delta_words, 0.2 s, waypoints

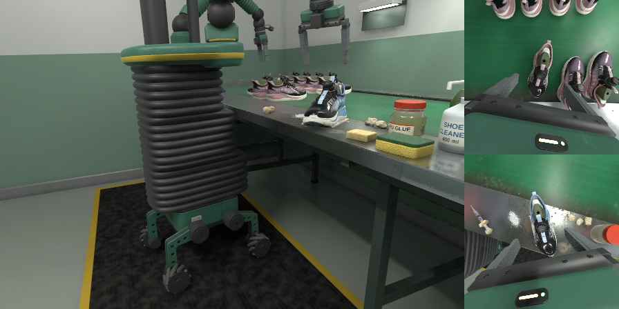R 281 1 935, 19 96 22, 77 0 -63, 110. L 201 -10 1929, 14 99 3, 18 0 -98, 110. Base. Camera 989, -1 30 95, 100 4 0

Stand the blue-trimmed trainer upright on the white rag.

R left 10 up 24 away 7 tipaway 0 L right 0 tipaway 0
